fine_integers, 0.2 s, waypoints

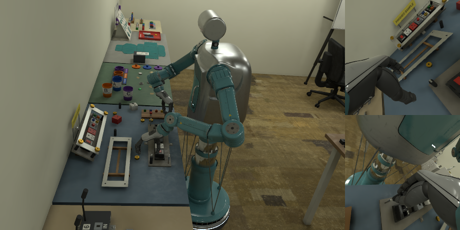R 274 -63 111, 0 -1 -100, -71 70 -1, 8, tips 15 36 125, 21 59 125, 4 58 125. L 381 359 122, 0 0 -100, -100 1 0, 73, tips 15 -3 124, 21 -91 126, 4 -91 125. Base. Camera 425 1585 1023, -10 -87 -49, -99 6 9
27447,-6310,11087,12121,-28976,133,756,1476,3611,12462,2096,5909,12545,375,5824,12488,38130,35871,12205,22089,-22323,24,7282,1537,-277,12414,2111,-9053,12573,418,-9066,12525,0,0,0

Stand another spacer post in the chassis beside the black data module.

27384,-6373,11034,12110,-28944,100,0,1662,4455,12234,2040,5330,12350,421,5582,12363,38121,35870,12198,22088,-22323,22,7284,1551,-252,12411,2107,-9074,12571,420,-9032,12530,-7,24,1
